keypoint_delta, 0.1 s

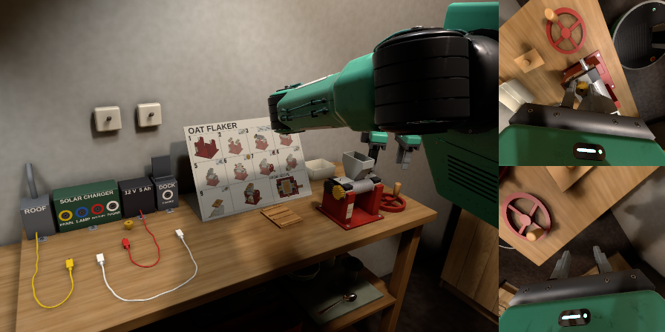R 583 491 1200, 0 100 1, 2 -1 100, 46. L 404 432 1031, 0 100 0, -20 0 -98, 24. Base. Camera 1447, 1 40 92, 100 -3 0

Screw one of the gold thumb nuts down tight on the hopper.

R500500500 L500504500502500510498500488 B500500500
